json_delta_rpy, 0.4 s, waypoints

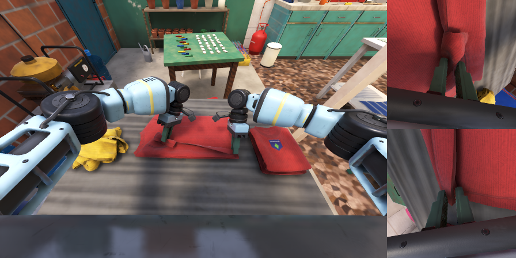R 460 -172 26, -57 0 -82, 82 1 -57, 14. L 513 124 31, -48 31 -82, -70 42 57, 14. Base. Head 0 52. Camera 195 0 506, 61 0 -79, 0 -100 0

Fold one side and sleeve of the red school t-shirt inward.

{"right": {"position": {"x": -10.6, "y": -0.6, "z": 8.0}, "rotation": {"roll": 0.0, "pitch": -0.2, "yaw": 0.0}, "grip": 0.36}, "left": {"position": {"x": -8.5, "y": 5.6, "z": 7.2}, "rotation": {"roll": 0.0, "pitch": 0.2, "yaw": 0.0}, "grip": 0.36}, "base": {"forward": 0.0, "left": 0.1, "turn_left": 0.0}}
